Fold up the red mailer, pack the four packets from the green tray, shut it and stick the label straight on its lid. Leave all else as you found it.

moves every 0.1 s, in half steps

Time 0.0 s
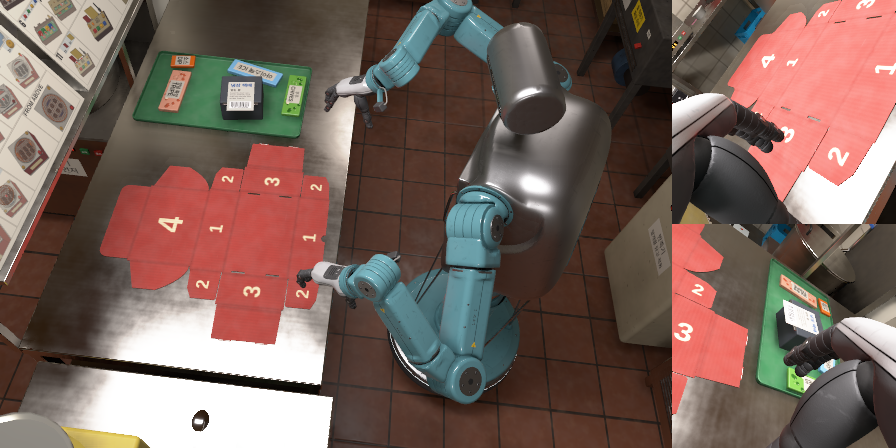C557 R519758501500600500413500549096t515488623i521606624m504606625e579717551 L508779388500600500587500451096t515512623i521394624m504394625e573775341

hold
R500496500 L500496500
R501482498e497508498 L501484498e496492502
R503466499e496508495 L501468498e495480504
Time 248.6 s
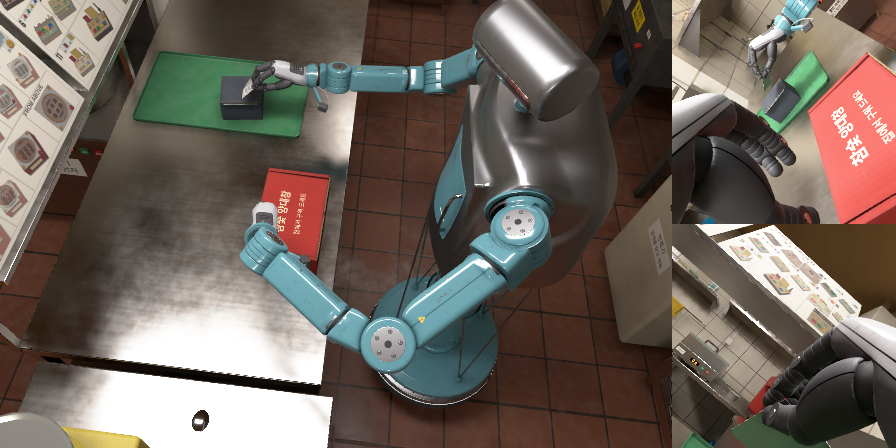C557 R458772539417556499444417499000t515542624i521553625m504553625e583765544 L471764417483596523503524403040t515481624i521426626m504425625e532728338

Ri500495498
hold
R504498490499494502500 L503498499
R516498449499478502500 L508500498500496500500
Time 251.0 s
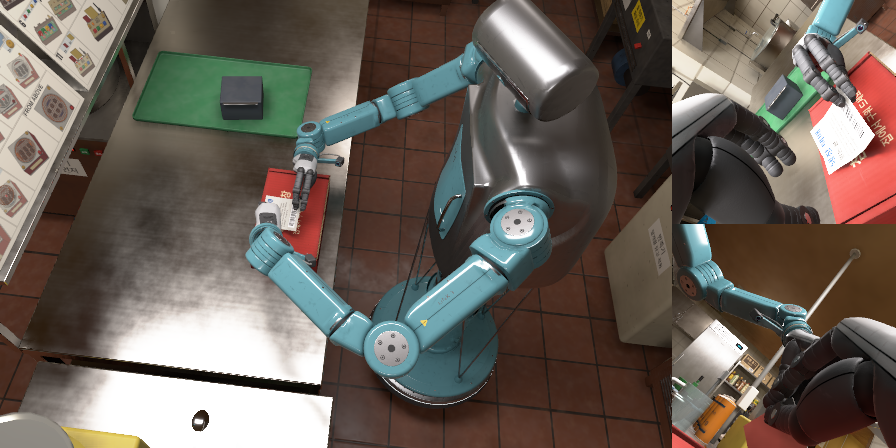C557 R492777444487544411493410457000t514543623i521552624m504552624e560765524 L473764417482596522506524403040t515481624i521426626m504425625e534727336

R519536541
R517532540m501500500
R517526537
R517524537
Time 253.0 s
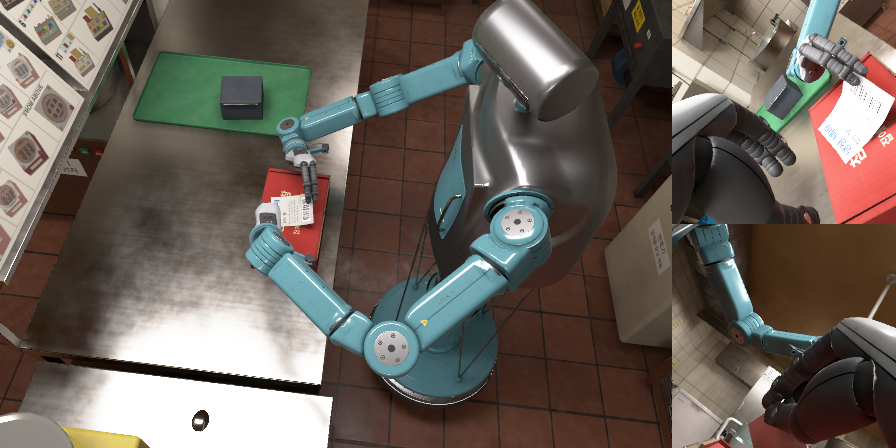C557 R497781452518543412509410457000t514543623i521551625m504553625e547756517 L473764417482596522506524403040t515481624i521426626m504425625e534727336

R493536526
R494532525t502505498m500498499
R498520515t502506498i499496498
Ri499495498
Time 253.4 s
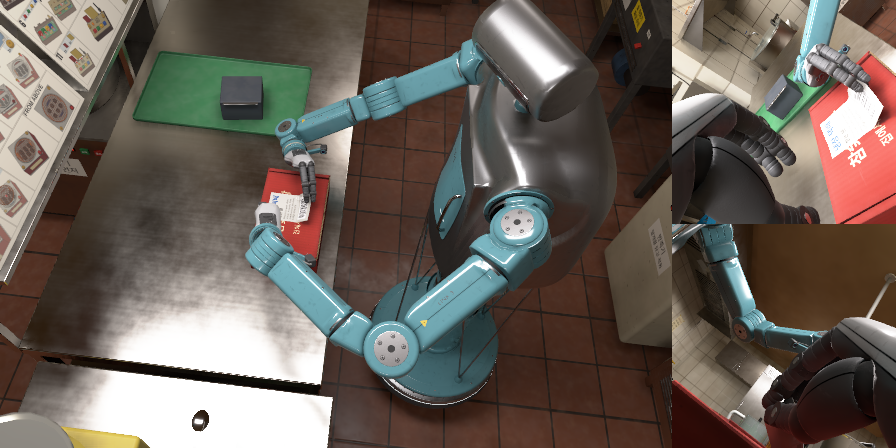C557 R496786456518544412509410457000t514544623i521551625m504552625e542752510 L473764417482596522506524403040t515481624i521426626m504425625e534727336

Rt502507498
Rm500498499
hold
Rt502505498i500496498 L502510520
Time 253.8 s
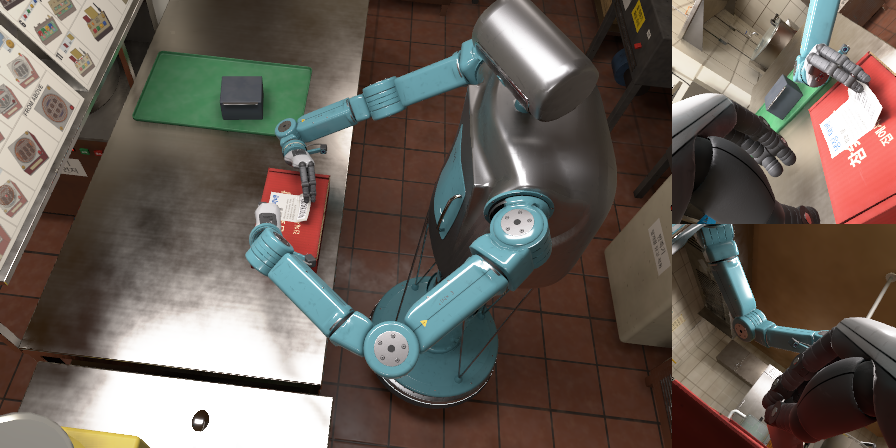C557 R496786456518544412509410457000t513544623i521551625m504552625e542752510 L473764417482596522506524403040t515481624i521426626m504425625e534727336

Rt502502499i500497499m500499500 L503524554496500500500
L505536581494500498500e469508549
L505540589494500498500e464506560
Rt502503499 L505538589493500500500
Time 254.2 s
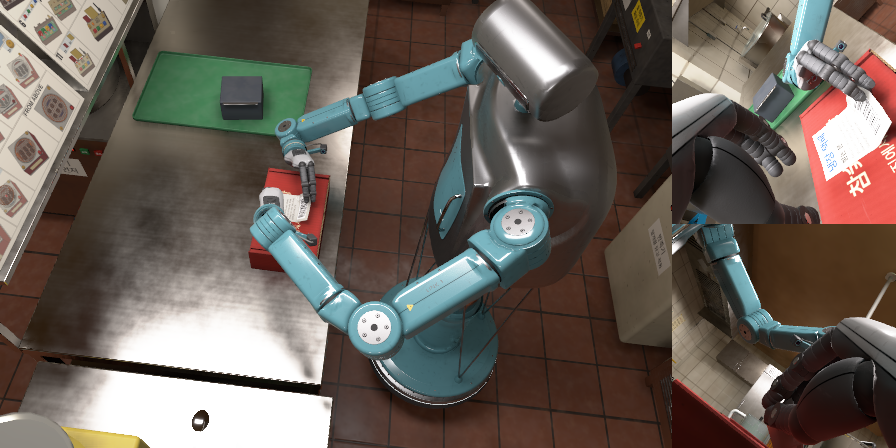C557 R496786457518544412509410457000t514543623i521551625m504552625e542752510 L474772433483597518506519402041t515481624i521426626m504425625e528729345

L506538587493500500500
L506540587494500498500
L506542584493500496500
L503548566493500493500
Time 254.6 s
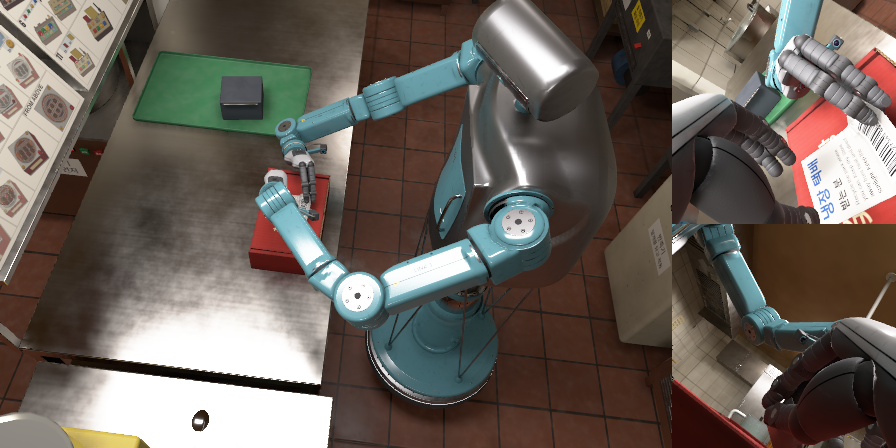C557 R496786456518544412509410457000t514543623i521551625m504552625e542752510 L475781451486598513506514401041t515481624i521426626m504425625e522732361

L501558536493502488500
L499556513489502488500
L500542504480500494500
L498524503479500499500
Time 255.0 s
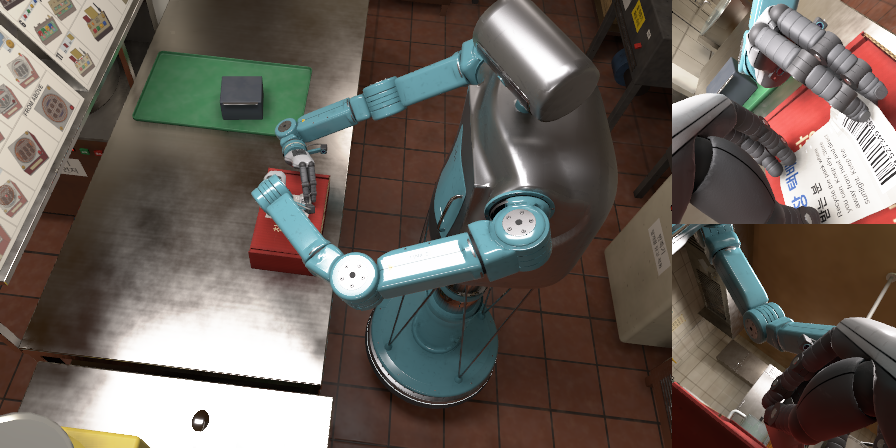C557 R497786456518544412509410457000t514543623i521551625m504552625e542752510 L475789454491600502506503400041t515481624i521426626m504425625e521734372

L500522500488500500500
R497502501
Rt502505499m500498499 Lt500497500
hold
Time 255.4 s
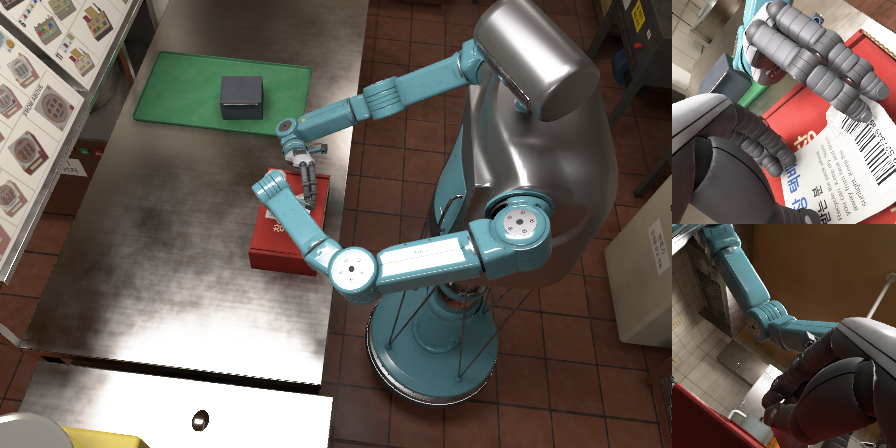C557 R497786457518544412509410457000t514543623i521551625m504553625e542752510 L475789455491600500506501400042t515483624i521427625m504425625e520733374

Rt502504499 Lt501497500
Rt501501500i500499500m500499500 Lt501496500
Rt500499500i500501500m500501500 Li501498501
Rt500498500i500501500m500502500
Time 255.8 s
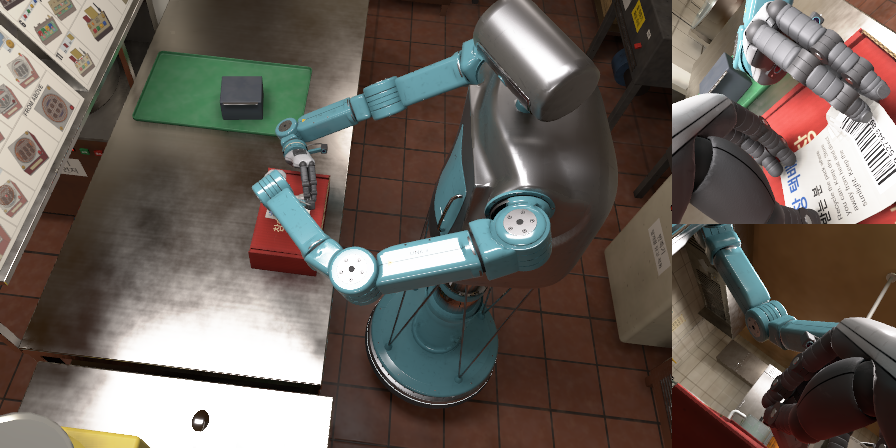C557 R497786457518544412509410457000t514542624i521552625m504553625e542752510 L475789454491600500506501400042t515482625i521426625m504425625e520733374

Rt500497500i500502500m500503500 Lt501496499
Rt500497500i500503500m500503500 Lt501495499
Rt501493500i500506500m500507500
Rt501490500i500508500m500507500 Lt500497500
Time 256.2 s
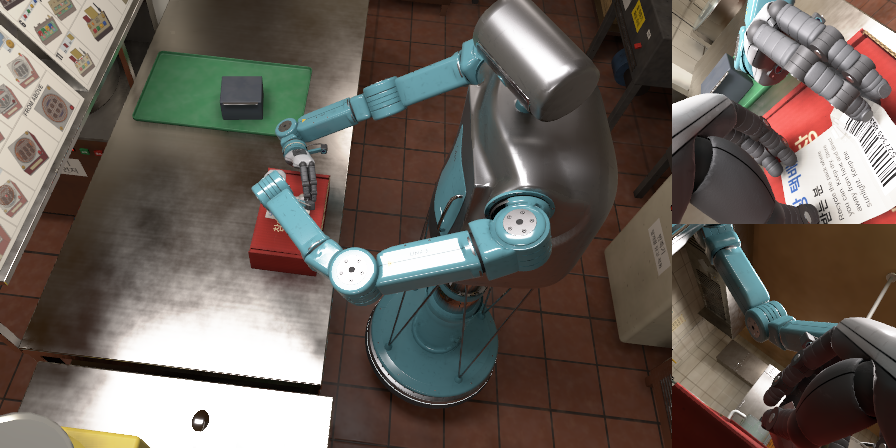C557 R497786456518544412509410457004t514538624i521556625m504558625e542752510 L475789455491600501506502400038t516479624i521427625m504425625e520733374

Rt502489500 Li500497500
Rt501490500 Lt500499500
Rt500491501i500502500
Rt499492501 Lt500501501
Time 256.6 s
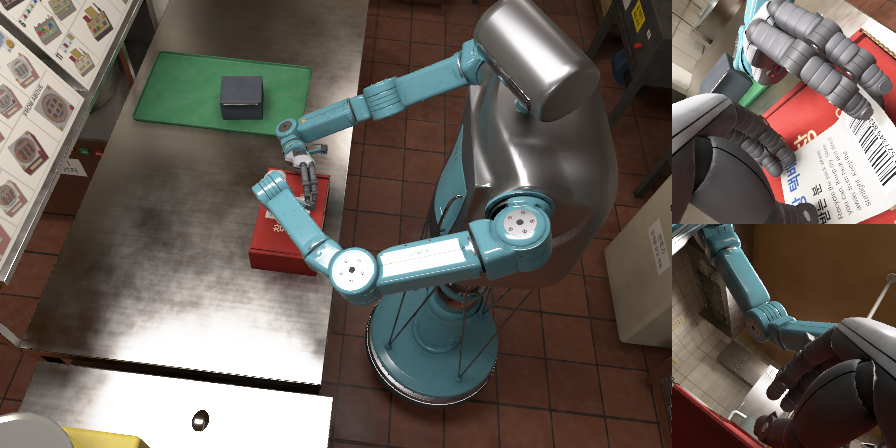C557 R497786456518544412509410457017t517530623i521562625m504562625e542752510 L475789454491600501506501400038t515478624i521426625m504425625e520733374

hold
Rt498495501 Lt500502501
Rt499503501 Li500497501
Rt499506500 L500520496498500499500t500503500i500497501
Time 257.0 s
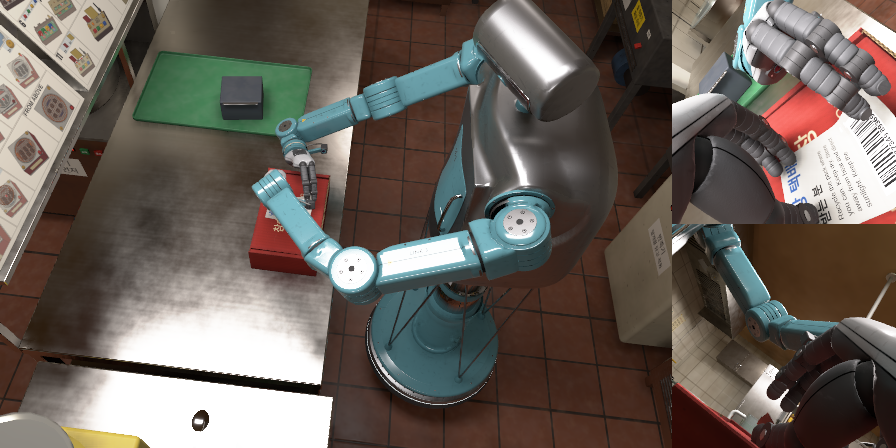C557 R497786456518544412509410457021t515526625i521562625m504562625e542752510 L475789455491600500506500400038t515478624i521426625m504425625e520733374

hold
R498500503 Lt499504500
R500500514500504500500t500502500
R504500527500510500500
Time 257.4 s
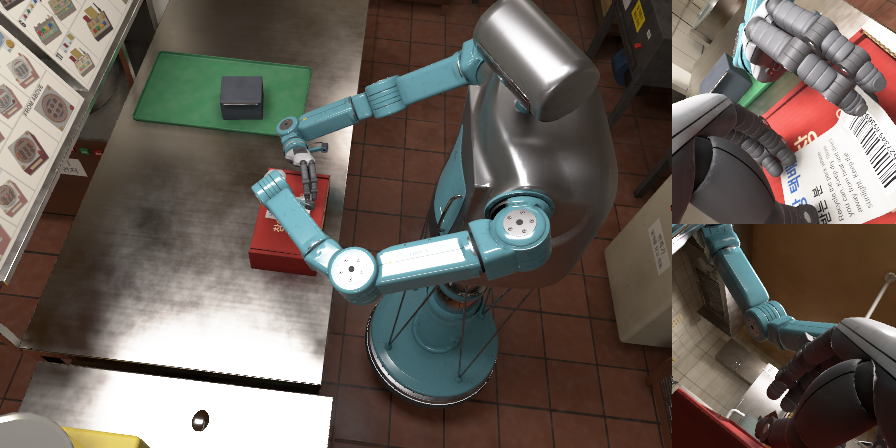C557 R497786458516544412508410457016t515531624i521562625m504562625e543753513 L475789455492600501506501400038t515479624i521427625m504425625e520733374

R507498533500514500500 Lt500504501i500496501
R507496533498514499500 Li500495501
R507498533498512499500 Lt500504501
R507498530500512500500 Lt500505501i501494501
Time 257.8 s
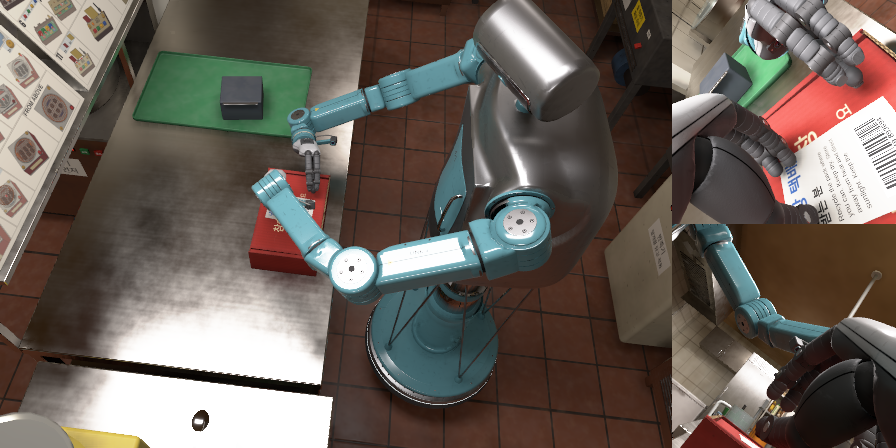C557 R499785465508544411504410456016t515531624i521562625m504562625e553759525 L475789455492600500506501400038t515479624i521427625m504425625e520733374

R504500519
hold
R496500500
R496500500 Lt499506500i501493501
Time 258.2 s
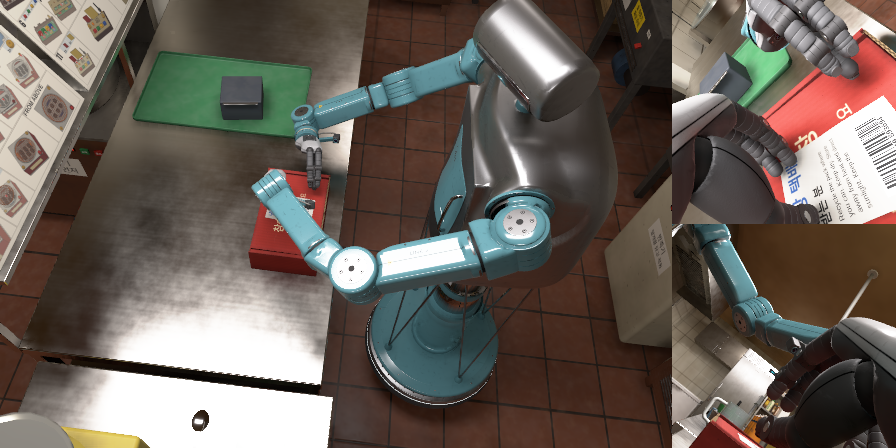C557 R499785467506544410503410456016t515531624i521562625m504562625e555759529 L475789455492600500506501400038t515479624i521427625m504425625e520733374

hold
R515494514504500500500t500494500i500506500m500506500 Lt499507500
R545478538512500500500t500489500i500511500m500511500 L499518494
R568468560516500501500t500484500i500516500m500515500e584494599 Li500493501
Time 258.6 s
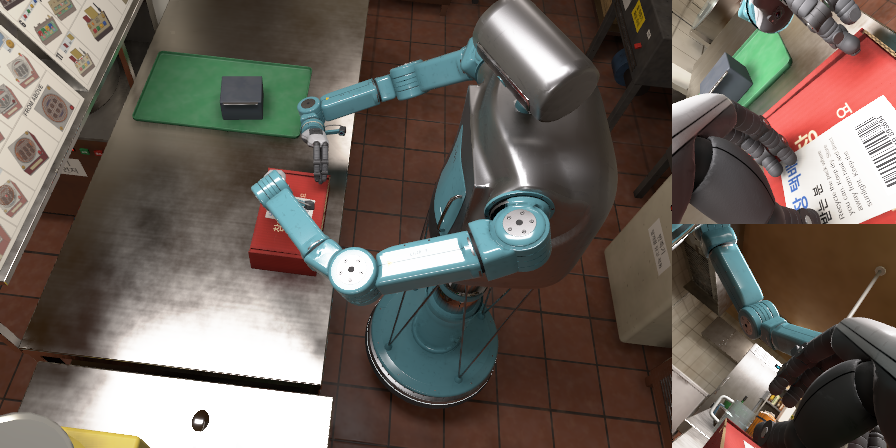C557 R505782472505549413503413451030t515525625i521569625m504569625e561760536 L475789455492600501506501400043t515483624i522426625m504425625e520733374

R573464572518500502500m500512500e585480597 L498516496t500503501
R565466580518500502500 L506516494t500498500i499499501m500501500
R554470587517500499500 L519516493t501492500i499503500m500502500
R547474594517498499500 L533516493t502488498i500507499m500504499e503500473
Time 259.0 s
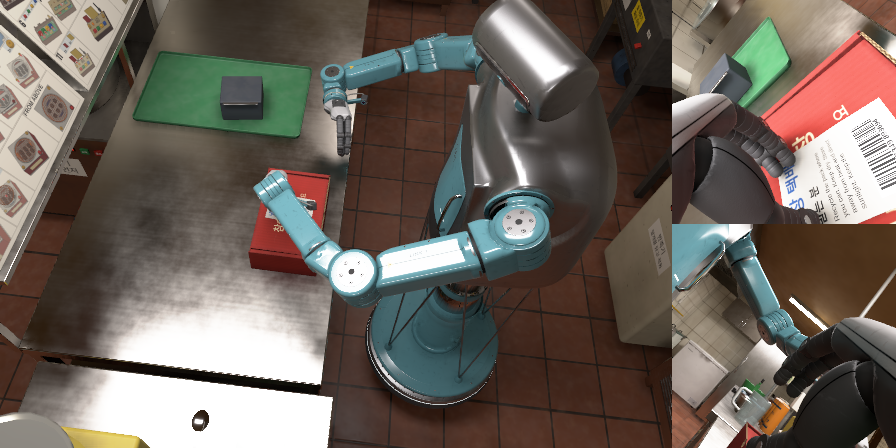C557 R518775490504561421503421439049t515515624i521579625m504579625e577753555 L477789454491600501507501400039t514481624i520427625m504427625e520733373

R546474596516498501500 L542516489t501490499i501506499
R546474596518498502500 L545514489t502495500i501502500m500501500
R546474596519498500500 L545514489t501501500i501499500m500499500
R538478579514500500500 L545512489t501504501i501497501m500498501
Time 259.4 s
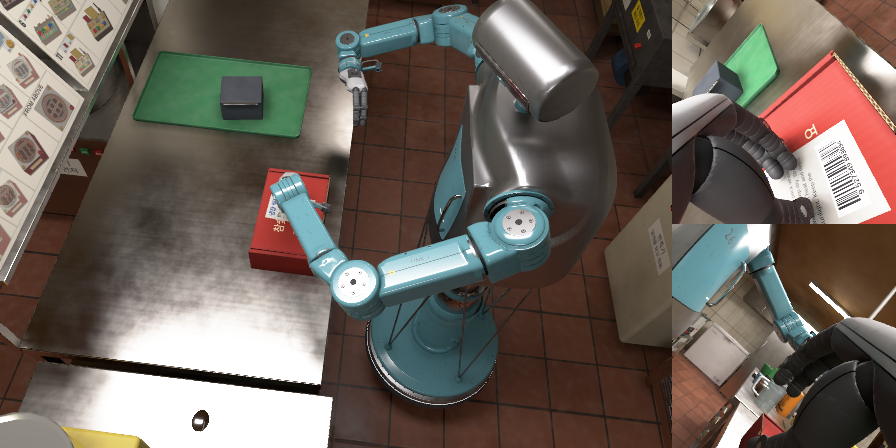C557 R528770511504571430504429429049t515515624i521579625m504579625e588739567 L485790453491600500507501400029t514473623i520431624m504428625e521733367

R519490541 L545512489t501505501i501497501
L546512491i501497501
L544512490t501504500m500499500
L539494487499500502500i500497500
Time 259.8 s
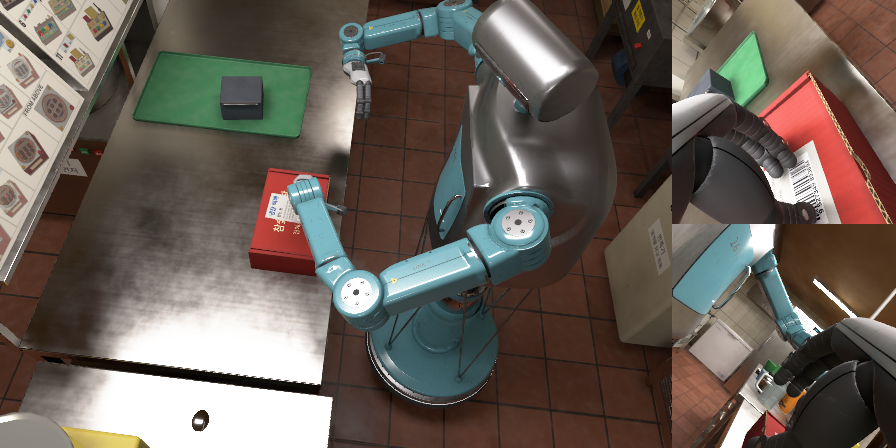C557 R529770513504572430504430428049t515515624i521579625m504579625e590736570 L493790451491600500507501400035t515477624i521428625m504427625e523734362

R500500500 L526456481498500506500
L514428464505498508500t500503500i500498500m500499500
L511432431511494505500e527468413
L514450404516490501500e548474391
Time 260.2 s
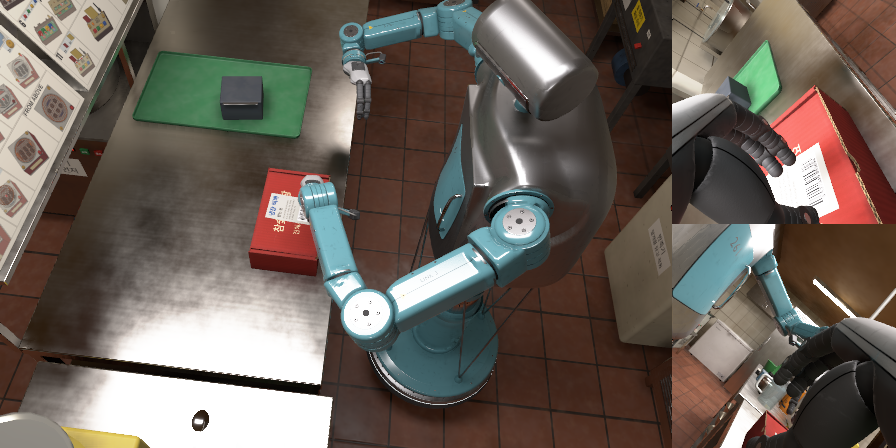C557 R529769514504572430504430429049t515515624i521579625m504579625e590736570 L497777441486599505510506401040t515480624i521426625m504426625e525729350

L514456395517488499500e562476388
L513460397518490497500
L513460397518490497500
L513460397517490499500
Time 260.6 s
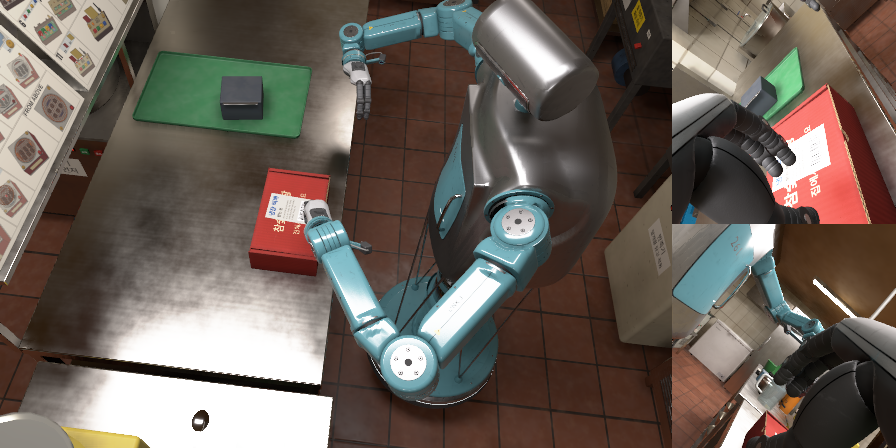C557 R529770513504572430504430429049t515515624i521579625m504579625e590736569 L500768419486598517518519403040t515481624i521426625m504426625e541724327

L514460395517490499500
L510466417515490498500
L505482458
hold
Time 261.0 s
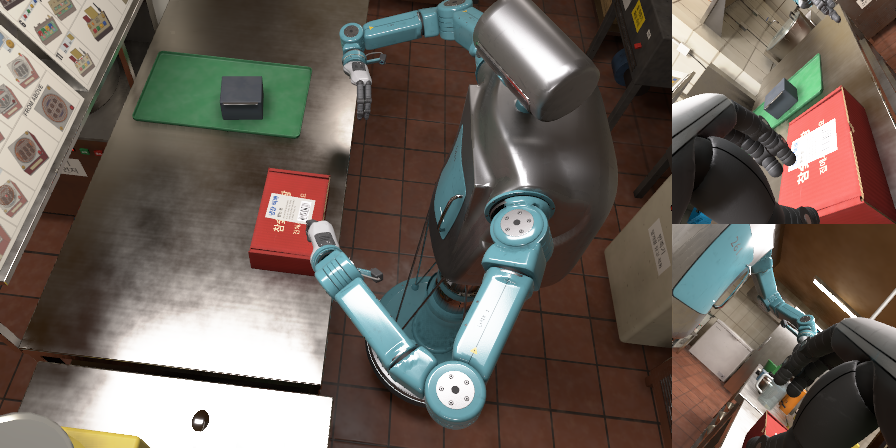C557 R529769513504572430504430428049t515515624i521579625m504579625e590736569 L502762406486596524523527407040t515481624i521426625m504426625e556718315

L499502502
L500502500500500500500
hold
hold
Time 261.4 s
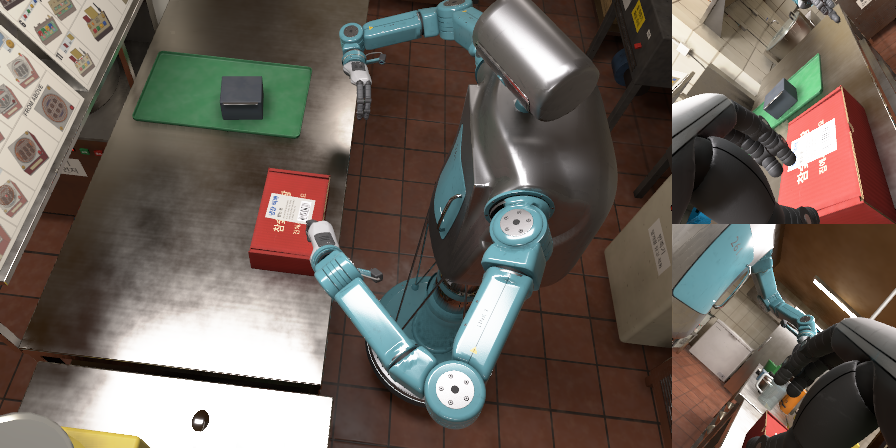C557 R529769513504572430504430428049t515515624i521579625m504579625e590736570 L502763406486596524523527407040t515481624i521426625m504426625e556718315

hold
hold
hold
hold
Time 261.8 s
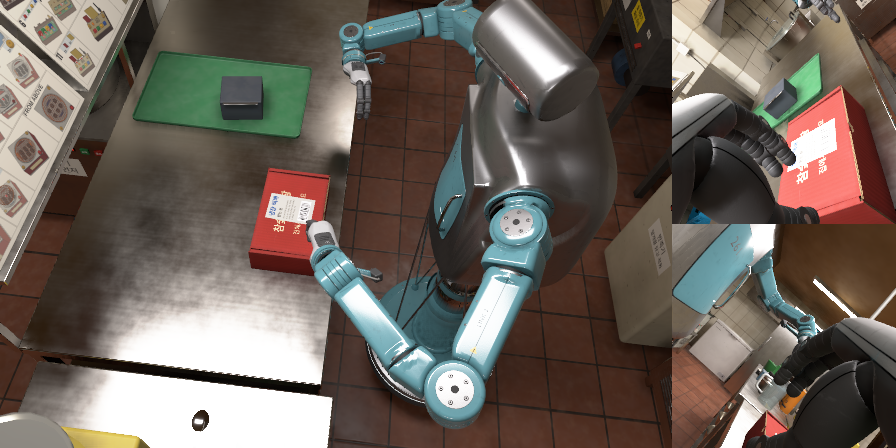C557 R529769513504572430504430428049t515515624i521579625m504579625e590736569 L502763406486596524523527407040t515481624i521426625m504426625e556718315

hold
hold
hold
hold
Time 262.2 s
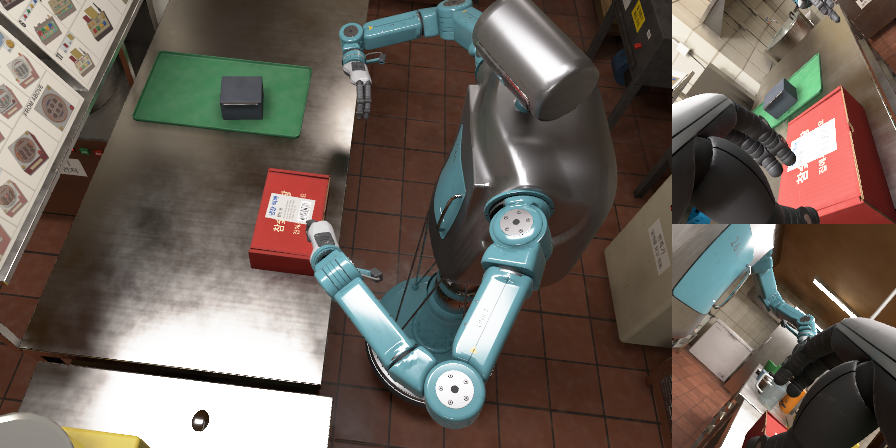C557 R529770513504572430504430428049t515515624i521579625m504579625e590736569 L502763406486596524523527407040t515481624i521426625m504426625e556718315

done
